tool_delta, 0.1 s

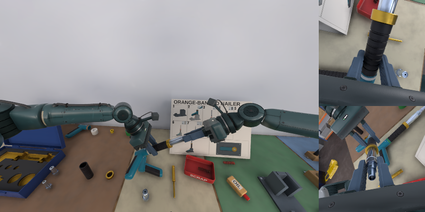R 104 301 286, -84 53 8, 34 42 84, 21. L -19 381 297, 52 86 -5, -10 0 -100, 29. Base. Camera 524, 0 50 87, 100 0 0

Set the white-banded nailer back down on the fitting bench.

R500500499500500501479 L500500498500500500472
